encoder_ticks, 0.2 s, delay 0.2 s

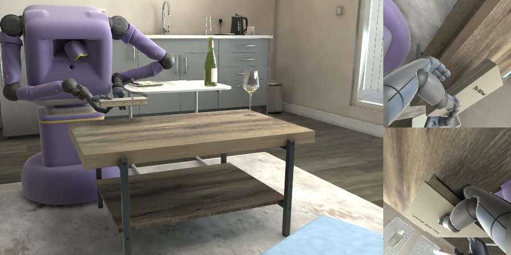R joints 30 9 -60 106 31 -47 154, 416 151 575, 16 98 8, 7 7 -100, 22, tips 17 24 105, 26 61 106, 7 61 106. L joints 46 58 -124 137 -61 -90 -73, 316 236 570, 98 -17 6, -6 1 100, 54, tips 17 -5 106, 26 -75 107, 7 -75 107. Torso joints 82. Camera 2320 -198 874, -90 37 -22, 38 93 0
2394,2149,1366,3251,2398,1514,3801,22,17,24,105,26,61,106,7,61,106,2570,2708,634,3603,1349,1029,1212,54,17,-5,106,26,-75,107,7,-75,107,82

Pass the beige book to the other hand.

2394,2151,1365,3251,2403,1522,3798,7,21,55,91,26,38,96,7,47,102,2610,2696,681,3603,1425,1055,1183,39,17,-13,106,26,-67,107,7,-67,107,82
